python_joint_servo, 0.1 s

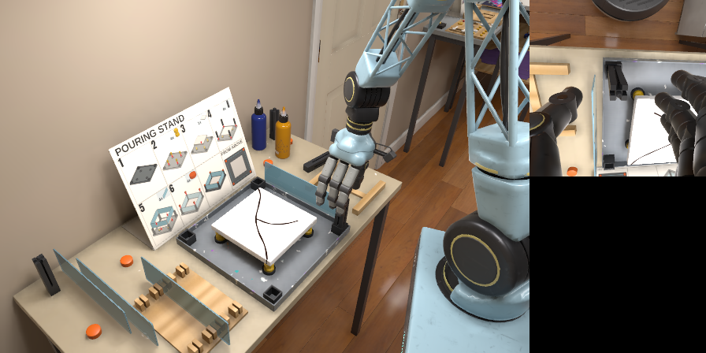R joints 38 14 -9 137 14 32 -130, 363 -277 155, 3 10 -99, 32 94 10, 91, tips 0 -57 182, 30 72 182, 0 57 183, -30 71 182. Torso joints 550. Base. Camera 251 622 897, 27 -73 -62, -94 -35 0
arm.servo_j([0.667, 0.248, -0.148, 2.396, 0.244, 0.562, -2.265])
arm.gripper.move(0.091)
arm.move_thumb(0.000, -0.057, 0.182)
arm.move_index(0.030, 0.072, 0.182)
arm.move_middle(0.000, 0.057, 0.183)
arm.move_ring(-0.030, 0.071, 0.182)
torso.move(0.550)
base.move(0.000, 0.000, 0.000)

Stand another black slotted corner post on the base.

arm.gripper.move(0.152)
arm.move_thumb(0.000, -0.091, 0.177)
arm.move_index(0.030, 0.117, 0.163)
arm.move_middle(0.000, 0.090, 0.178)
arm.move_ring(-0.030, 0.124, 0.158)
